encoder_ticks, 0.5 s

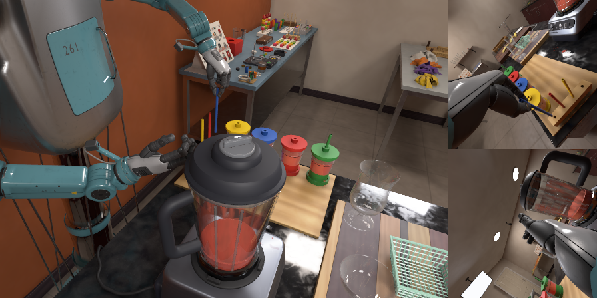R joints -15 13 -24 99 19 39 90, 382 -105 298, 46 73 51, 82 -57 8, 0, tips 65 95 80, 23 80 105, 5 84 111. L joints 48 73 -68 125 49 -49 35, 396 267 234, 0 0 -100, -91 42 0, 0, tips 15 -38 124, 16 -55 125, 6 -44 63. Torso joints 569. Base. Camera 562 -671 651, -12 82 -56, 98 17 5
1879,2192,1776,3170,2267,2492,3070,0,65,95,80,23,80,105,5,84,111,2598,2878,1270,3467,2605,1492,2448,0,15,-38,124,16,-55,125,6,-44,63,569,0,0,2048

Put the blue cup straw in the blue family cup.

1879,2191,1776,3170,2267,2491,3070,0,64,96,80,23,80,105,5,85,111,2702,2831,1349,3342,2839,1464,2303,0,16,-52,120,18,-41,120,6,-44,63,569,0,0,2048
